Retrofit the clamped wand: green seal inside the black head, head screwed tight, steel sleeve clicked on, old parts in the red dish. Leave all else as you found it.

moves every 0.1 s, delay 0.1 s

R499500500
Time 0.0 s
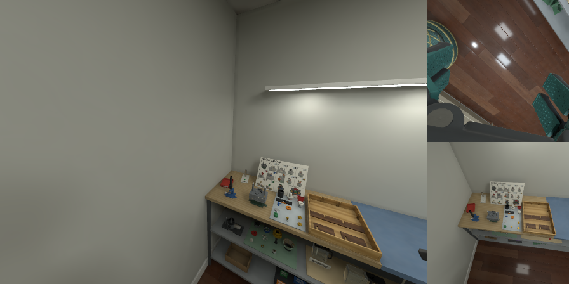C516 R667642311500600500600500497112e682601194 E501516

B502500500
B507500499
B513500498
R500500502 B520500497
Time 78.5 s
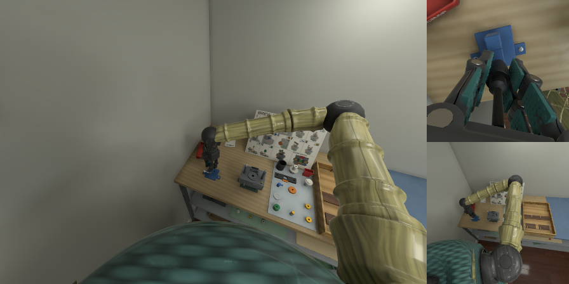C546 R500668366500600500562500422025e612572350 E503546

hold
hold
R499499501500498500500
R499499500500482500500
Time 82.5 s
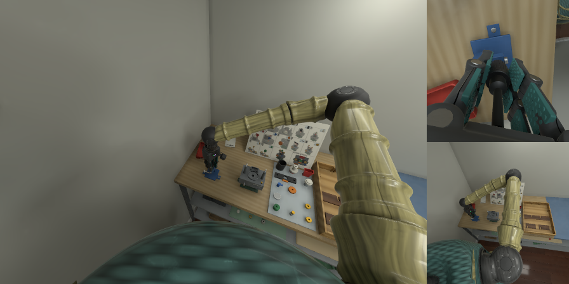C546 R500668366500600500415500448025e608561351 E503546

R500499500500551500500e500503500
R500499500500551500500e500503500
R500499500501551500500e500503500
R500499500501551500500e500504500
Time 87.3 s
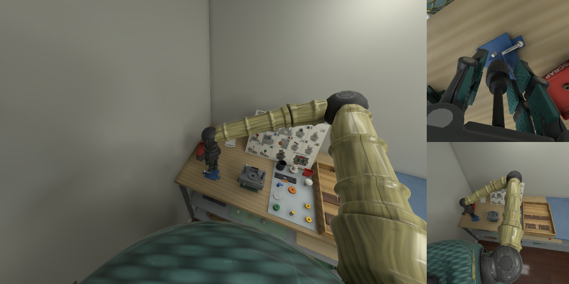C546 R500668366500600500444500583038e609564351 E503546

R499499500500449500500e499496500
R499500500500448500500e497497501
R500500499500449499500e497497501
R500500500500449500500e499497500
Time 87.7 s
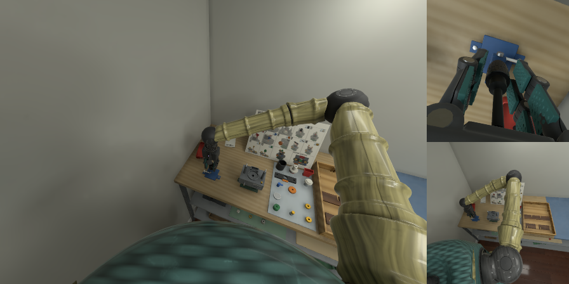C546 R500668366500600500402500520038e608562351 E503546

R500501499500448500500e499498500
R500499500500449500500e499496500
R499499500500451500500e499497500
R499500500500460500500
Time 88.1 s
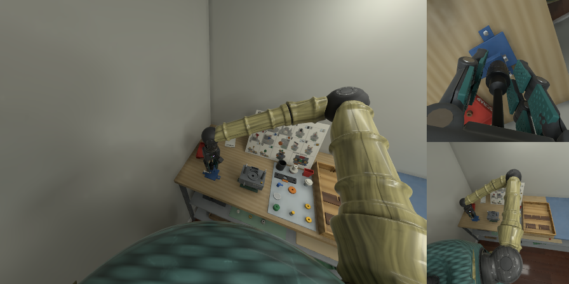C546 R500668366500600500416500446038e608561351 E503546

R500499500500472500500e500498500
R500499500500486500500
hold
hold
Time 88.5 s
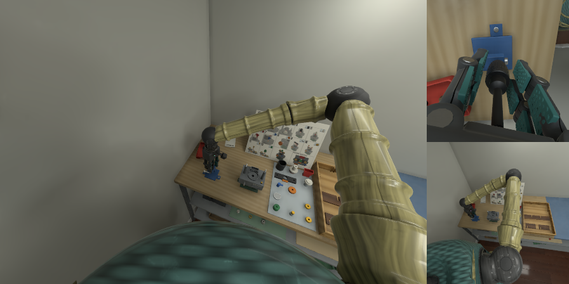C546 R500668366500600500432500426038e608561351 E503546

R499500500500500500462
hold
hold
hold
R500500500500505500500
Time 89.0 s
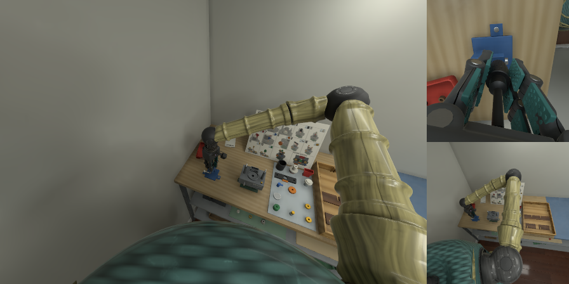C546 R500668366500600500432500426025e607561351 E503546

R500500500500524500500e500502500
R500500500500542500500e500503500
R500500500500549500500e500503500
R500500500500551500500e500504500
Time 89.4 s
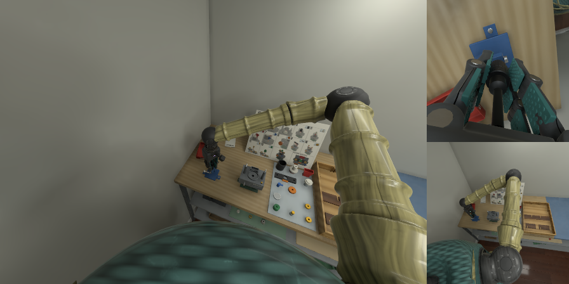C546 R500668366500600500408500461025e608561351 E503546

R500500500500551500500e500504500
R500500500500551500500e500504500
R500500500500551500500e500504500
R500500500500551500500e501504500
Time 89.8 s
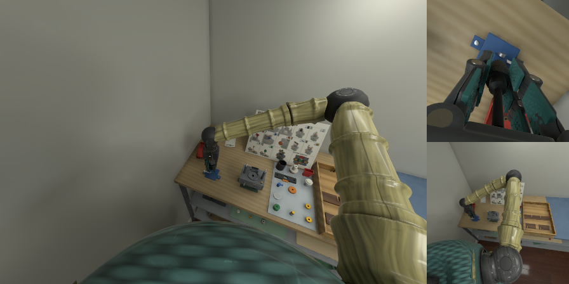C546 R500668366500600500407500536025e608563351 E503546

R500500500500551500500e501504500
R500500500500552500500e500504500
R500500500500552500500e503504499
R500500499500551500500e503504499
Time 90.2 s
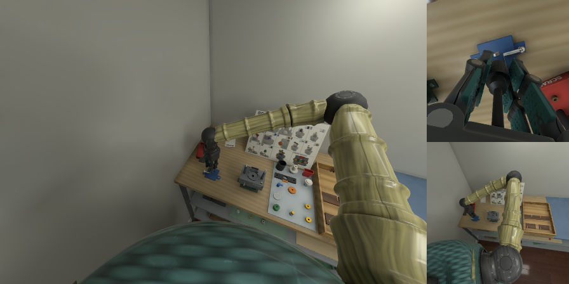C546 R500668366500600500459500591025e609565351 E503546

R500500499500551500500e501503500
R500500499500551500500e501503500
R500500499500551500500e503506499
R500500500500551500500e503507499
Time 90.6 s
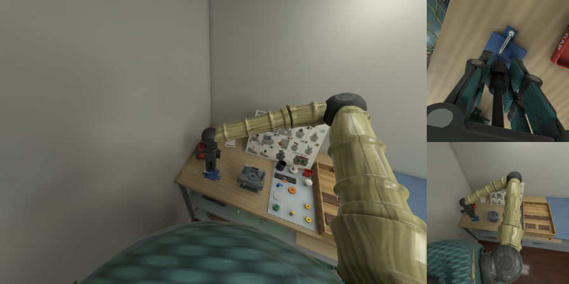C546 R500669366500600500535500594025e610567351 E503546

R500500499500551500500e500503500
R500500499500551500500e500502500
R500500499500551500500e503506499
R500500499500551500500e503508499
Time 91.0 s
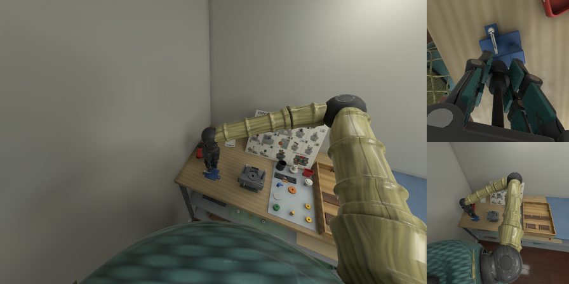C546 R500668366500600500590500543025e611568350 E503546

R500499499500551500500e502506499
R500499499500551500500e501504500
R500499499500551500500e501505499
R499499499500551500500e500504500
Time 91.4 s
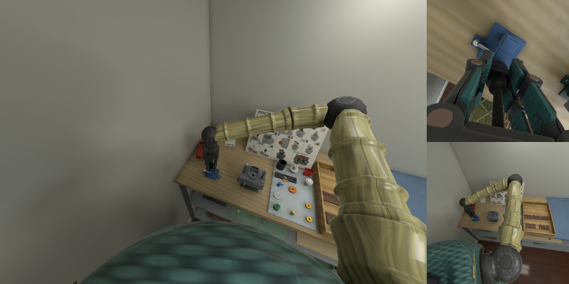C546 R500669366500600500595500468025e611571350 E503546

R500499499500551500500e502507499
R499499499500536500500
hold
R500499499500504500500
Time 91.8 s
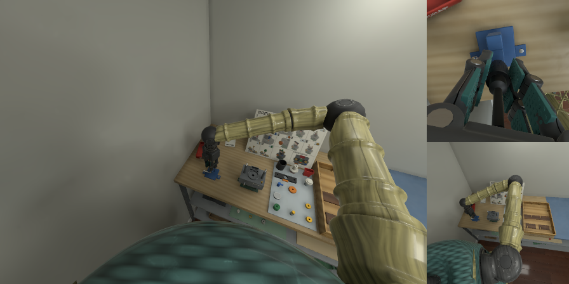C546 R500667366500600500564500423025e612571350 E503546

hold
hold
R500499499500501500519
hold
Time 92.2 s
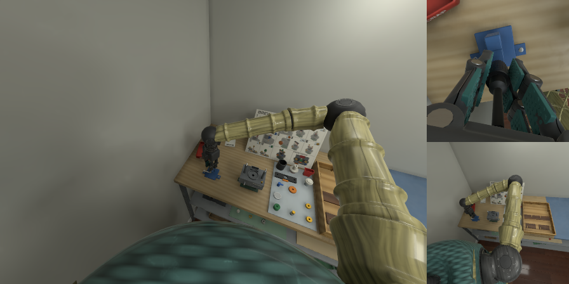C546 R500667366500600500563500422026e612571350 E503546

hold
hold
hold
hold
R499490500
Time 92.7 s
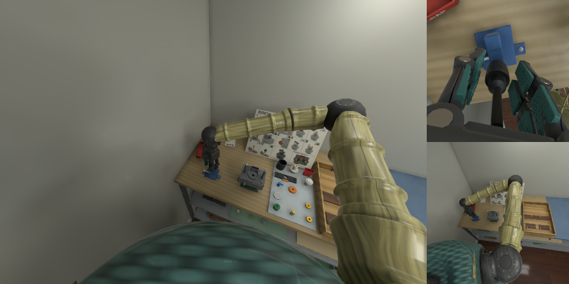C546 R500667366500600500562500422044e612571350 E503546

R499478500
R500464500e504481497
R500456500e507477495
R500453501500497500500e505475495
